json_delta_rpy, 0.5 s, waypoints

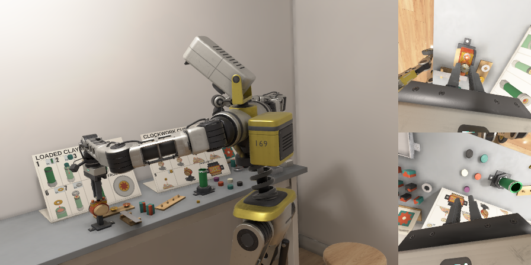R 340 -331 195, 0 1 -100, -14 99 1, 19. L 527 313 131, 0 0 -100, 94 -34 0, 20. Base. Camera -629 1310 645, 54 -82 -20, -84 -54 -8

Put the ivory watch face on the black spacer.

{"left": {"position": {"x": 0.7, "y": 1.2, "z": -6.6}, "grip": 0.00}}
